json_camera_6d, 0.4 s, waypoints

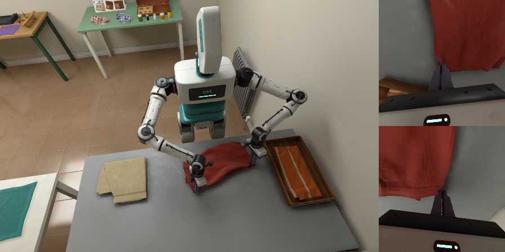R 40 379 1088, -3 77 64, 38 60 -70, 3. L 404 229 1173, 10 72 68, -38 -61 70, 5. Base. Camera 1143, -4 -57 -82
{"right": {"position": [0.040, 0.379, 1.088], "rotation": [0.924, -0.225, 0.308, 0.380, 0.600, -0.704], "gripper": 0.003}, "left": {"position": [0.404, 0.229, 1.173], "rotation": [-0.919, 0.331, -0.213, -0.380, -0.606, 0.699], "gripper": 0.005}, "base": [0.000, 0.000, 0.000]}

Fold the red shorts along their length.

{"right": {"position": [0.041, 0.384, 1.092], "rotation": [0.921, -0.232, 0.313, 0.388, 0.597, -0.702], "gripper": 0.011}, "left": {"position": [0.405, 0.235, 1.177], "rotation": [-0.920, 0.329, -0.215, -0.379, -0.600, 0.704], "gripper": 0.012}, "base": [0.000, 0.000, 0.000]}
